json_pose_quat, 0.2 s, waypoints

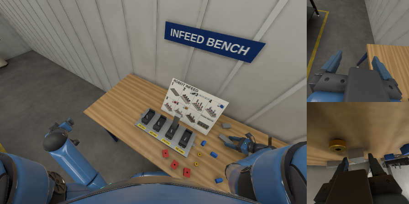R 358 -558 29, 54 46 -71, -65 76 0, 62. L 393 507 265, 58 55 -60, 71 -70 5, 94. Base. Camera 105 -2 851, 61 -2 -80, -3 -100 0
{"right": {"position": [0.358, -0.558, 0.029], "rotation": [0.359, -0.317, 0.868, 0.133], "gripper": 0.062}, "left": {"position": [0.393, 0.507, 0.265], "rotation": [0.151, -0.820, -0.355, -0.422], "gripper": 0.094}, "base": [0.000, 0.000, 0.000]}

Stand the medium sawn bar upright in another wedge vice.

{"right": {"position": [0.360, -0.558, 0.027]}, "left": {"position": [0.393, 0.508, 0.264], "rotation": [0.151, -0.823, -0.352, -0.419]}}
